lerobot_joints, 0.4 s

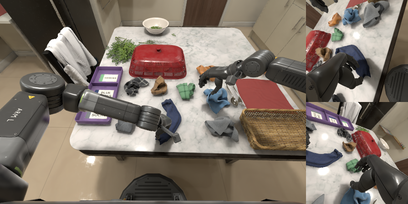R joints 89 62 -99 101 88 -42 -1, 502 -254 178, 0 1 -100, 77 64 0, 44, tips 15 18 124, 21 76 125, 4 77 125, -12 77 122, -27 79 109. L joints 77 17 -108 112 43 -64 70, 332 -39 56, -16 12 -98, -77 61 20, 31, tips 15 -24 124, 21 -71 125, 4 -71 125, -13 -71 122, -28 -74 109. Torso joints 320. Base. Head 0 52. Camera 78 -3 643, 60 0 -80, 0 -100 0
{"right_j1.pos": 89.2, "right_j2.pos": 62.2, "right_j3.pos": -99.1, "right_j4.pos": 100.9, "right_j5.pos": 87.7, "right_j6.pos": -42.2, "right_j7.pos": -1.1, "right_grip.pos": 45, "right_thumb_x.pos": 14.9, "right_thumb_y.pos": 17.8, "right_thumb_z.pos": 124.2, "right_index_x.pos": 20.9, "right_index_y.pos": 76.3, "right_index_z.pos": 125.3, "right_middle_x.pos": 3.9, "right_middle_y.pos": 76.5, "right_middle_z.pos": 125.3, "right_ring_x.pos": -12.4, "right_ring_y.pos": 76.8, "right_ring_z.pos": 121.7, "right_little_x.pos": -27.5, "right_little_y.pos": 78.8, "right_little_z.pos": 109.3, "left_j1.pos": 76.7, "left_j2.pos": 17.4, "left_j3.pos": -108.3, "left_j4.pos": 112.2, "left_j5.pos": 43.0, "left_j6.pos": -64.3, "left_j7.pos": 70.1, "left_grip.pos": 33, "left_thumb_x.pos": 15.1, "left_thumb_y.pos": -24.4, "left_thumb_z.pos": 124.0, "left_index_x.pos": 20.9, "left_index_y.pos": -70.6, "left_index_z.pos": 125.0, "left_middle_x.pos": 4.0, "left_middle_y.pos": -70.8, "left_middle_z.pos": 125.0, "left_ring_x.pos": -12.8, "left_ring_y.pos": -71.3, "left_ring_z.pos": 121.5, "left_little_x.pos": -27.6, "left_little_y.pos": -73.5, "left_little_z.pos": 109.4, "t1.pos": 319.9, "forward.pos": 0.0, "left.pos": 0.0, "turn_left.pos": 0.0, "pan.pos": 0.0, "tilt.pos": 51.9}

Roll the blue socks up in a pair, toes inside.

{"right_j1.pos": 89.2, "right_j2.pos": 62.2, "right_j3.pos": -99.0, "right_j4.pos": 100.9, "right_j5.pos": 87.7, "right_j6.pos": -42.2, "right_j7.pos": -1.1, "right_grip.pos": 45, "right_thumb_x.pos": 15.0, "right_thumb_y.pos": 17.5, "right_thumb_z.pos": 124.2, "right_index_x.pos": 20.9, "right_index_y.pos": 75.6, "right_index_z.pos": 125.3, "right_middle_x.pos": 3.9, "right_middle_y.pos": 76.6, "right_middle_z.pos": 125.3, "right_ring_x.pos": -12.3, "right_ring_y.pos": 76.2, "right_ring_z.pos": 121.7, "right_little_x.pos": -27.3, "right_little_y.pos": 78.1, "right_little_z.pos": 109.3, "left_j1.pos": 74.2, "left_j2.pos": 14.6, "left_j3.pos": -109.0, "left_j4.pos": 106.7, "left_j5.pos": 43.9, "left_j6.pos": -63.5, "left_j7.pos": 68.9, "left_grip.pos": 33, "left_thumb_x.pos": 15.1, "left_thumb_y.pos": -23.6, "left_thumb_z.pos": 124.0, "left_index_x.pos": 20.9, "left_index_y.pos": -71.3, "left_index_z.pos": 125.1, "left_middle_x.pos": 4.0, "left_middle_y.pos": -71.4, "left_middle_z.pos": 125.0, "left_ring_x.pos": -12.9, "left_ring_y.pos": -71.5, "left_ring_z.pos": 121.6, "left_little_x.pos": -27.0, "left_little_y.pos": -73.6, "left_little_z.pos": 109.4, "t1.pos": 319.9, "forward.pos": -0.2, "left.pos": 0.2, "turn_left.pos": 0.0, "pan.pos": -0.1, "tilt.pos": 51.8}
